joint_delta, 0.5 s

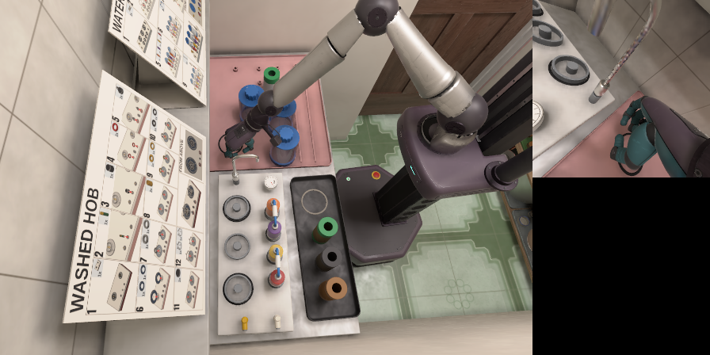R joints 39 61 32 87 -14 8 -31, 648 -101 874, 0 1 -100, 96 27 1, 9, tips 17 29 106, 19 61 107, 6 43 74, -9 40 66, -21 39 60. Torso joints 748. Base. Camera 663 402 1881, -8 -37 -92, -99 14 3

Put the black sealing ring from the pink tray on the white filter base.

R499651529246483619435498t500503501i499501500m500500501r499500500l500501500 B500500500
